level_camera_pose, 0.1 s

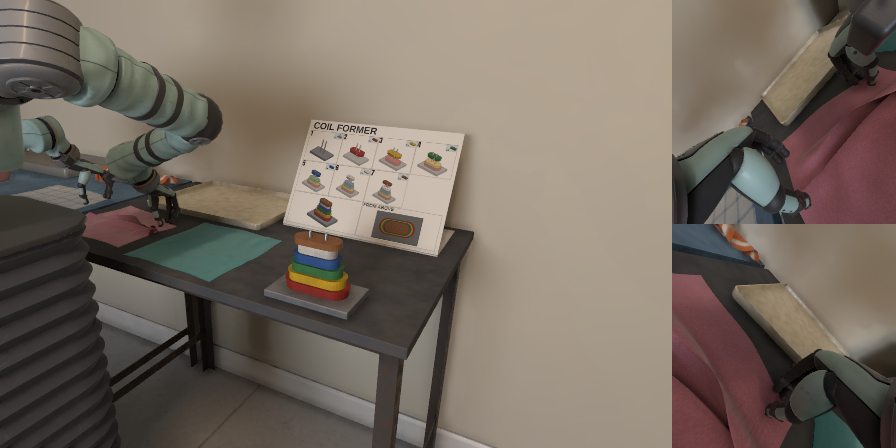R -434 393 1081, 0 100 -1, 47 0 88, 12, tips 11 25 106, 18 50 105, 3 49 105. L -621 347 1114, 0 100 1, -47 1 -88, 48, tips 12 -9 105, 18 -69 105, 4 -69 105. Base. Camera 407, 1 34 94, 100 -3 0
R392598520500600499547500588012t500500500i500500500m500500500 L345587529500600501453501412048t500500500i500500500m500500500 B500500500

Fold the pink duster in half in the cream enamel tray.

R394599525500600500548500588010t501504499i500502500 L345587529500600500453500412048t500501500
